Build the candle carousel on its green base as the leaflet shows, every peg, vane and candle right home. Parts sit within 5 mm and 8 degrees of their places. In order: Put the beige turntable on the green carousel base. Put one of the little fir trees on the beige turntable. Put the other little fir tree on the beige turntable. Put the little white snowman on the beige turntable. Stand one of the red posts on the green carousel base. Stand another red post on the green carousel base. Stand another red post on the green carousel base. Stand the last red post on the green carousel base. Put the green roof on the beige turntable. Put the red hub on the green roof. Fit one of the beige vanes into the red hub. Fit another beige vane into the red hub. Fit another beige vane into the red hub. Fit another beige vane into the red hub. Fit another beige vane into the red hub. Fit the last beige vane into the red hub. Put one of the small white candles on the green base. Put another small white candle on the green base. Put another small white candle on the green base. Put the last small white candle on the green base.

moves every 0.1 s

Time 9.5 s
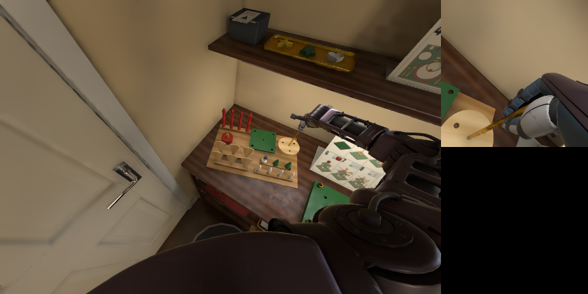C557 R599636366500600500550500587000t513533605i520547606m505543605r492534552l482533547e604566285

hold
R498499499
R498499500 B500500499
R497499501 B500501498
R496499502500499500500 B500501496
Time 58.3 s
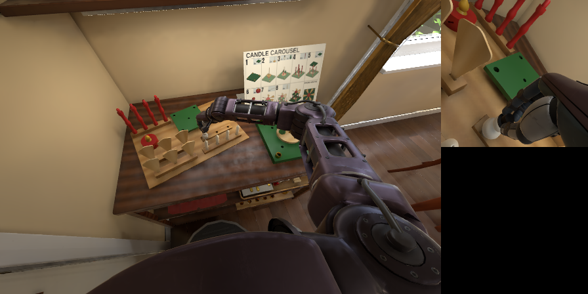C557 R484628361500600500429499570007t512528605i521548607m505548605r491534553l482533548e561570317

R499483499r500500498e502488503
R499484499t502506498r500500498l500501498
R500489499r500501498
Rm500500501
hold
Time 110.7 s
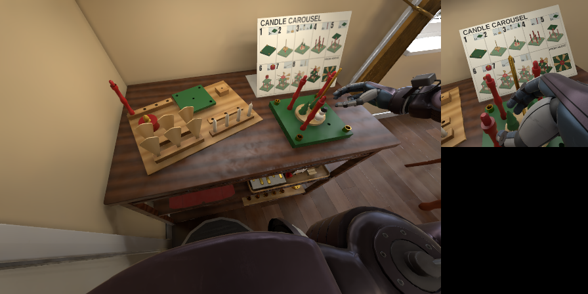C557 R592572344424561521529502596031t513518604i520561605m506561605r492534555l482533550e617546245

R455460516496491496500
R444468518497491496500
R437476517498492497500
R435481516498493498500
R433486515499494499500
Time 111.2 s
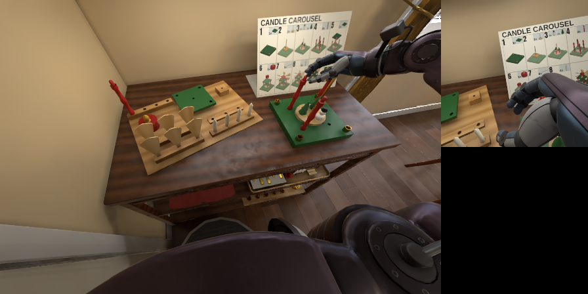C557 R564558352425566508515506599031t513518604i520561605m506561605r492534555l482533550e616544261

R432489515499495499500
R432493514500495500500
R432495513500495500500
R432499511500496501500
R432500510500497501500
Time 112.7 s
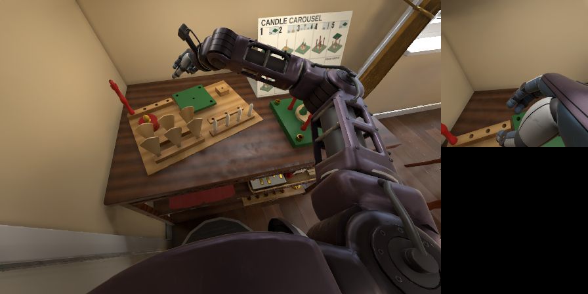C557 R464565367421562498500504600030t513518604i520561605m506561605r492534555l482533550e564552320

R434518504502500503500
R435518503502500503500
R436521502502500503500
R436522502502500503500
R441522502e441509493
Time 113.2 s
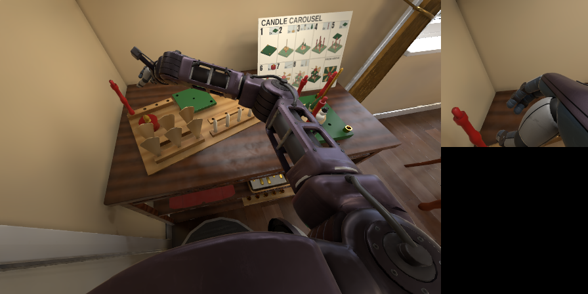C557 R432574368419558498499501600030t513518604i520561605m506561605r492534555l482533550e535558323

R447520501
R460516500501501500500
R473512500
R487506501
hold
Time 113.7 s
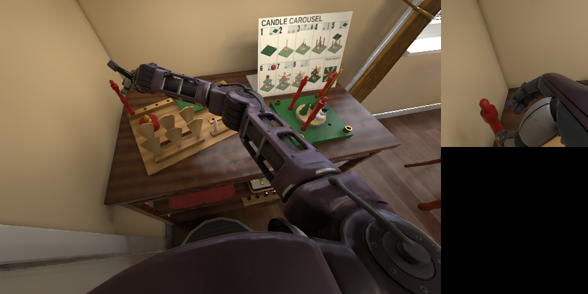C557 R417581369419558499499500600030t513518604i520561605m506561605r492534555l482533550e515560319

R500500500
hold
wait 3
R501500499
hold
R501499499
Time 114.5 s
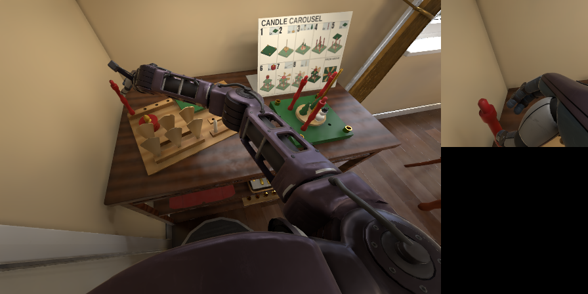C557 R417581369418558499499500600030t513518604i520561605m506561605r492534555l482533550e515561319

hold
hold
hold
R492503499e491495498
R485506499t500504500i500495500m499495500e483493495
R481507498e479495492
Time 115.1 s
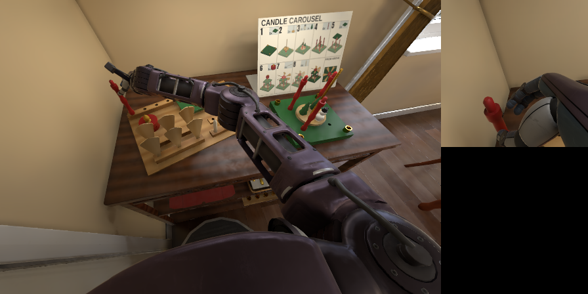C557 R414582369418558499499500600026t513519604i520559605m505558605r492534555l482533550e512559318

R484506498i500495500m500495500e481499492
R490503499501500500500t499503501i500495500m500495500e488500494
Rt499503501i500495500m500495500
Rt500504500i500495500m500495500
Rt500506500i500494500m500495500
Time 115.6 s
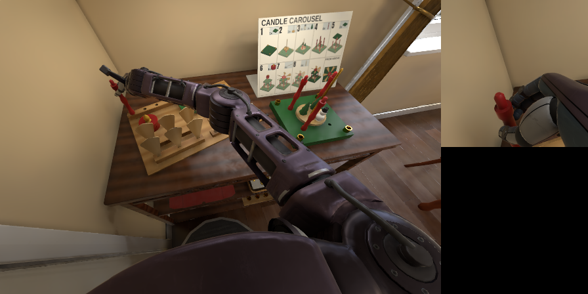C557 R410583369418558500499500600014t513524605i520551606m505551605r492534555l482533550e507559316

Rt500506500i500494500m500495500
Rt500501500i500494500m500499500
Rt500504499i499498499m500498499
Rt501507498i499498499r500500498l500500498
Rt501509498i499498499m500496499
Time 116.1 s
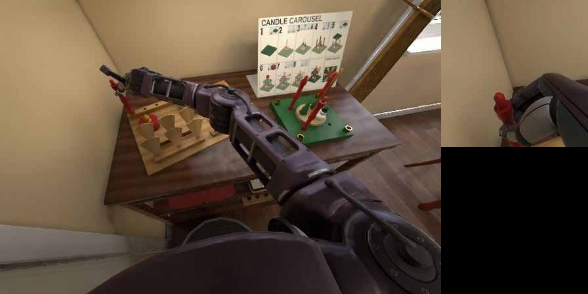C557 R411583369418558500499500600010t513526605i520548606m505549606r492534554l482533549e507559316

R500498498i499496499r500500497
R500492499l501500498
R499485499
R499481499
R500482498r500501499l500501499
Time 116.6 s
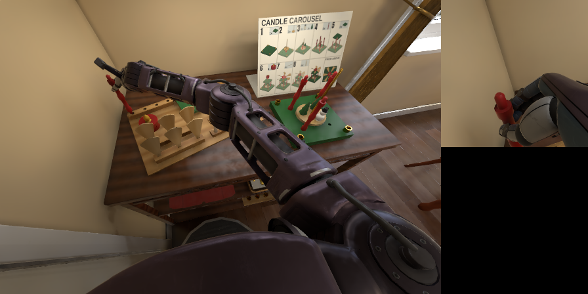C557 R410578369418558500499500600010t513526605i520548606m505549606r492534552l482533547e507556316

R500488499
hold
hold
R500499499
hold
R504495499e505495503
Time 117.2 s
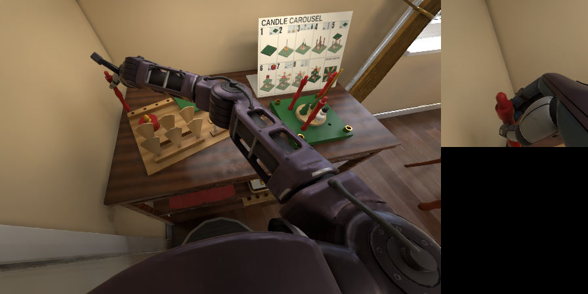C557 R410576369418558500499500600010t513526605i520548606m506549606r492534551l482534546e508555316

R512490498e516490508
R525483497
R540477496
R552474495
R560473494e564486513
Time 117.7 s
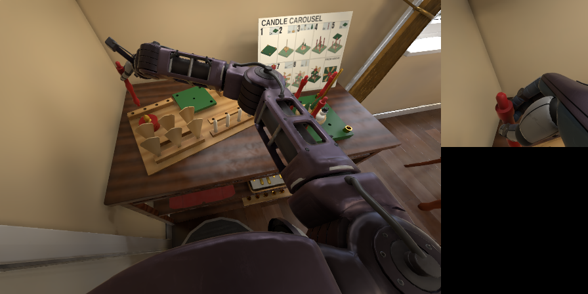C557 R428566367418558500500499600010t513526605i520548606m506549606r492534551l482534546e525551322

R564474493
R566474493500500500500
R565476493500501499500
R565477493501504498500e561487491
R565478492501506498500e558486487
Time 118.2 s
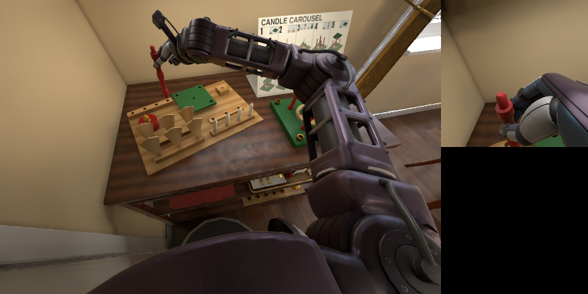C557 R460555364419558504504498600010t513526605i520548606m506549606r492534551l482534546e556545322

R566479492502507498500e558487482
R565481492502507497500e555488478
R566481493502508497500
R566481492501509497500
R566482492501509497500
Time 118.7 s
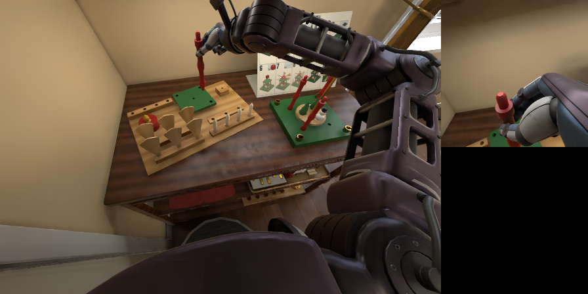C557 R493545361423561517518495598010t513526605i520548606m506549606r492534551l482534546e582540311

R567484492502510497500
R567485492502510497500
R567486492501511497500e539497459
R567487492501512498500
R567489493501514498500
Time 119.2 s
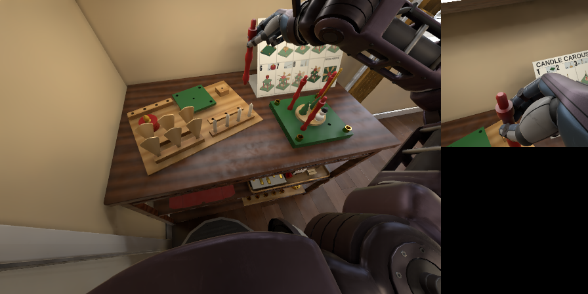C557 R527539358430563533536491593010t513526605i520548606m506549606r492534551l482534546e602539293

R567491493501514498500
R567493493501515498500
R567495492501516499500
R567498492501517499500
R567501493500519500500
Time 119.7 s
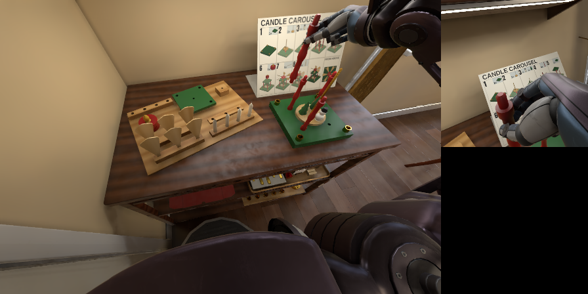C557 R561537355443563552559489580010t513526605i520548606m506549606r492534551l482534546e613543272

R566504494500520500500
R565508494500521501500
R564514493499523501500e507509470
R561521493499524502500e505508474
R558530495499526503500e504507477
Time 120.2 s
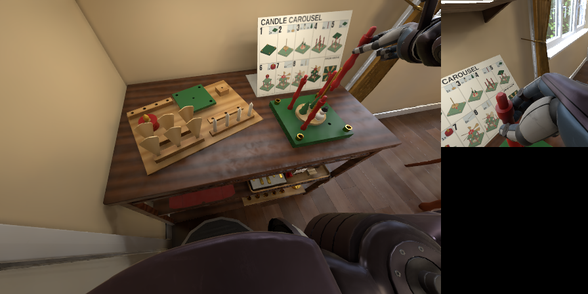C557 R594543352464563569585492552010t513526605i520548606m506549606r492534551l482534546e617546256

R553539496499526504500
R543548496498524504500t500507498i500497499
R532554497498520504500
R520553498499514503500
R511546499500507501500
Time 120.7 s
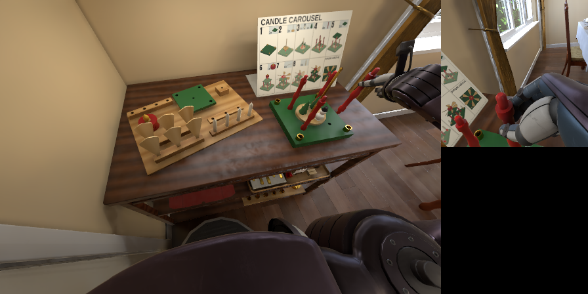C557 R612567351484562577598499521010t512526605i521548606m506549606r492534551l482534546e617547249

R505535500
R501526500
R499517500
hold
R499501500
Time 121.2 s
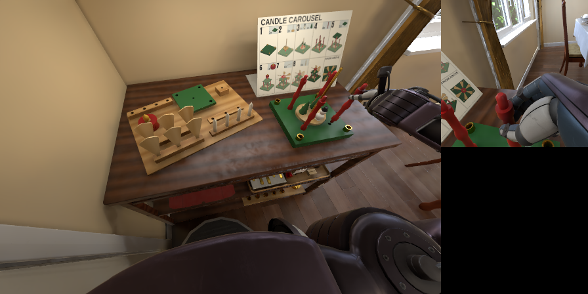C557 R613577351485562577598498520010t512526605i521548606m506549606r492534551l482534546e617547248

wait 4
R498499500
hold
hold
hold
R498502500
R498505500
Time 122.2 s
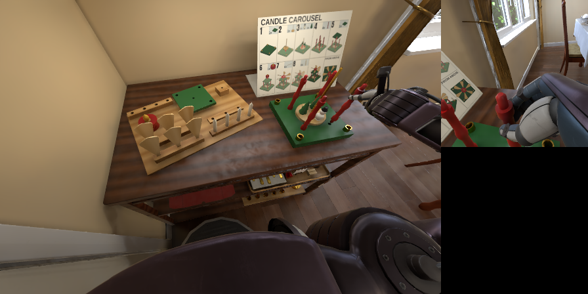C557 R613577351485562577598498520010t512526605i521548606m506549606r492534551l482534546e617547249

R498507500
R499507500
R499507500
R499507500
hold
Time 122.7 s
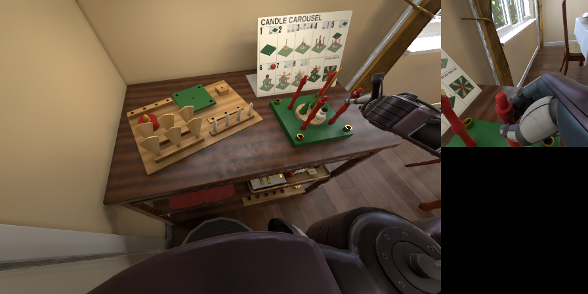C557 R613581351485562577598498521010t512526605i521548606m506549606r492534551l482534546e617547249

hold
hold
R499502500
R499504501
R499506501
R500505501t501505499i499498499
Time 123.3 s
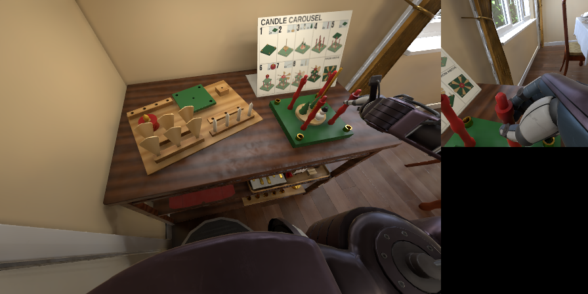C557 R613582351485562577598498521010t512526605i521548606m506549606r492534551l482534546e617547250

Rt500502500i500499500m500499500
R499501500t500499500i500501500m500501500
Rt500497500i500503500m500504500
Rt500495500i500505500m500505500
Rt500489499i500513499m500513499r500500502l500500501
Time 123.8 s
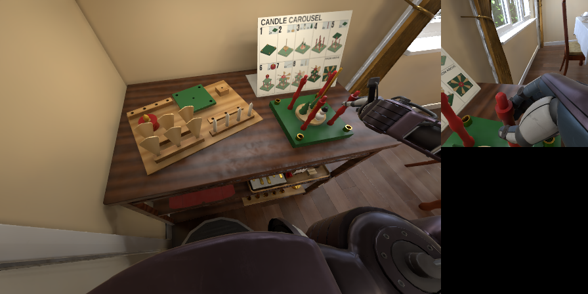C557 R613583351485562577598498520016t513523605i521551606m506552606r492534551l482534546e617547250

Rt500494499m500510499l500499502
Ri499507499m500506499l500499502
Rt500501500i499502500r500500502l501499502
Rl500500501
R499499499l500500501
R501496493r500500501l500500501
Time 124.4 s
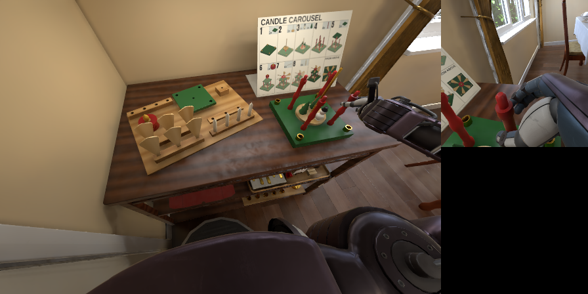C557 R613583351485562577598498521031t513517605i520561605m506561605r492534554l482533549e617547250

R502493487
R502492484
R502492485
R501495490
hold
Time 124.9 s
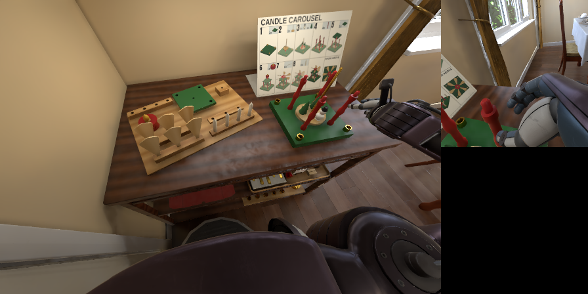C557 R614580345485562577598498520031t513517605i520561605m506561605r492534555l482533550e617546243

hold
hold
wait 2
Rt500497500i500504501m500501500r500499501
Rt500489502i500513502m499509502r500498511l501499503
Rt500479501i499519501m499519502r499507532l501501522
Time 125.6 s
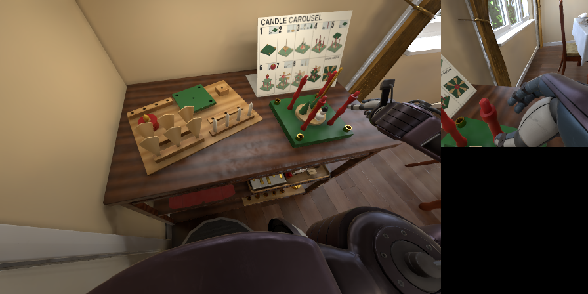C557 R614580345485562577598498521045t512511606i520570607m505567606r492532562l483532552e617546242

Rt500477498i498522498m498523500r498533545l498520539
Rt500483497i498515497m498519498r498555534l493549533
Rm499511498r499543515l492551515
Rr500523501l497532499
Rr500511498l500513495
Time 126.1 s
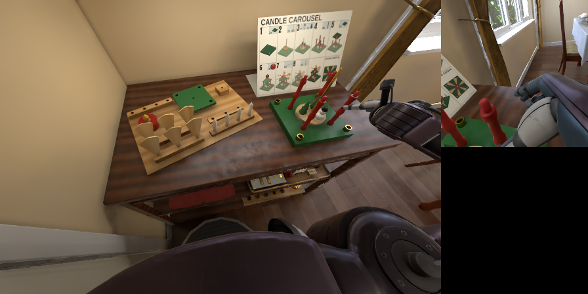C557 R614580345485562577598498521080t512490603i518587605m503589605r490584603l476583589e617546242

R499498500t500506501i500495500m500494500r500497499l501493502
R498489500t500511501i500488500m500488500r500491499l501494503
R498478501499499498500t500515501i500490500m500488500r500489500l500493503
R495463504497495492500t500512500i500494499m500488500r500489500l500491501
R491454506496491486500t500511500i500492499m500488500r500488500e501502507
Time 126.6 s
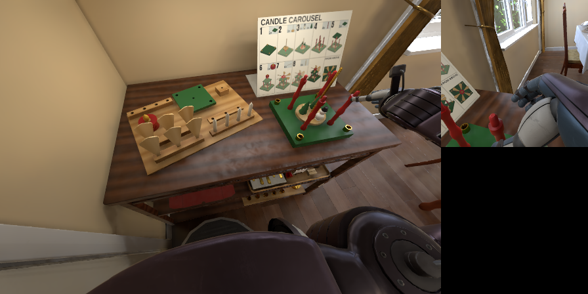C557 R613570346486565574597493525056t513506605i518575606m503574605r490573602l477572592e617546242

R486452509494487480500t500511500i500489500m500488500r500489500l500494500e500504513
R483456511493484476500t500505500i500490500m500495500r500495500l500495500e501501516
R479465513493483474500t500504500i500495500m500495500r500497500
R477472514493482474500t500499500i500499500m500499500
R475478514493482474500t500504500i500498500m500498500
